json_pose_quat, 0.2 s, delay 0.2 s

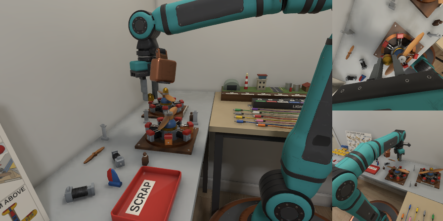R 348 349 160, 0 -1 -100, 19 -98 1, 26. Camera -307 548 341, 88 -34 -32, -37 -93 -3
{"arm": {"position": [0.348, 0.349, 0.160], "rotation": [0.003, 0.995, 0.097, -0.001], "gripper": 0.026}}

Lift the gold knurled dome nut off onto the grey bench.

{"arm": {"position": [0.390, 0.424, 0.075], "rotation": [0.002, 0.984, -0.178, -0.003], "gripper": 0.000}}
